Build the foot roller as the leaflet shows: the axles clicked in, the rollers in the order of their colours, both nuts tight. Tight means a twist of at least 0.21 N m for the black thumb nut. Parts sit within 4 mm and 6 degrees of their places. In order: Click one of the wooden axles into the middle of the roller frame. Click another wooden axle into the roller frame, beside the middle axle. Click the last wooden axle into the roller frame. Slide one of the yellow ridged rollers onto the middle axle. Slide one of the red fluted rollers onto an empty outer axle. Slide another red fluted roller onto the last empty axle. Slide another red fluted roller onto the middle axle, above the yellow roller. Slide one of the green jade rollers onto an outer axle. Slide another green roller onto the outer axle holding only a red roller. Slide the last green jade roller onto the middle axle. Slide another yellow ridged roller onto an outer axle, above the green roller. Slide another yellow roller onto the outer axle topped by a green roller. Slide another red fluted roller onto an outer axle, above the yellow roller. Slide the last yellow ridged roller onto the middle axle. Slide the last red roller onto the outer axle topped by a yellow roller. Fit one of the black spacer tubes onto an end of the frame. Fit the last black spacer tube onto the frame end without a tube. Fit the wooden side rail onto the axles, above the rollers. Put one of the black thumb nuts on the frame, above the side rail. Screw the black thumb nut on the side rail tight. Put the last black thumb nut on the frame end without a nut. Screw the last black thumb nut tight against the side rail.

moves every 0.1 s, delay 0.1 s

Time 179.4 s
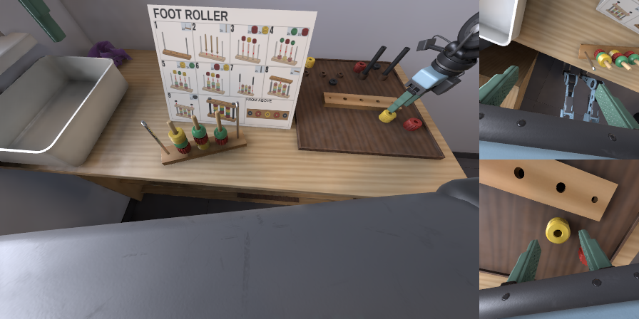C562 R632592346500600500591500542056e638535269 L421528314501600492599500511110e381504260 E494563

R498517499
R499523499
R500524500
R500518500
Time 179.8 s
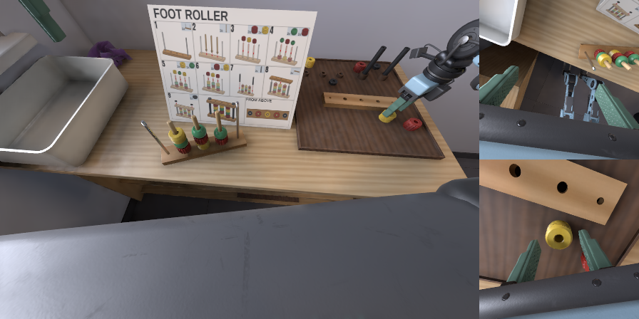C562 R631598346500600500591500542056e638537269 L421528314501600492599500511110e381504260 E494563

R499509500500500500477
R499503500
R500501500
Re500496501
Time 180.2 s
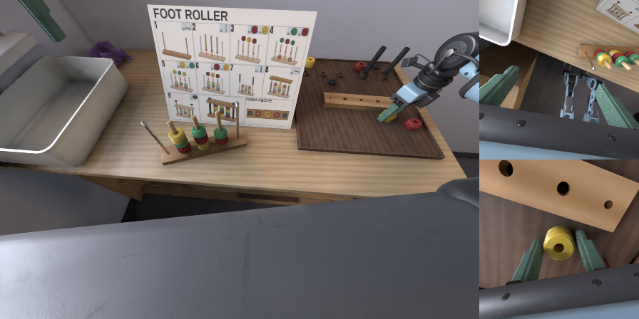C562 R631603346500600500591500542040e638539269 L421528314501600492599500511110e381504260 E494563

hold
hold
R500500500500500501493
R500500500500500500504
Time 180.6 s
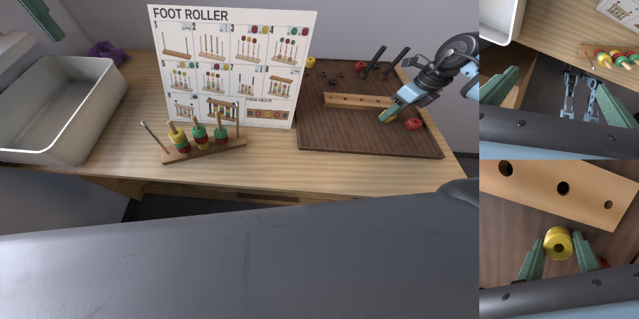C562 R631603346501600500591499542039e638537269 L421528314501600492599500511110e381504260 E494563

R500500500500500500500
hold
hold
R500493500
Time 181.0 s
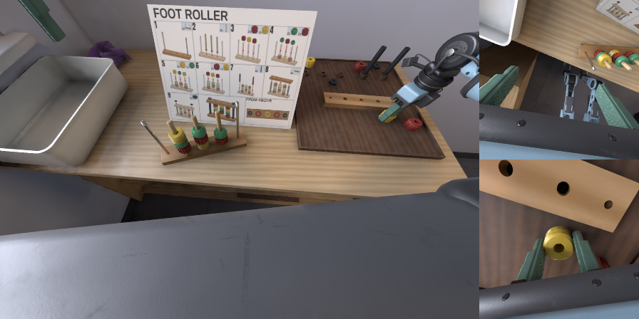C562 R631603346500600500591500542039e638537269 L421528314501600492599500511110e381504260 E494563

R497484499
R486474497500499500500
R472468495500497500500
R457467492500495500500
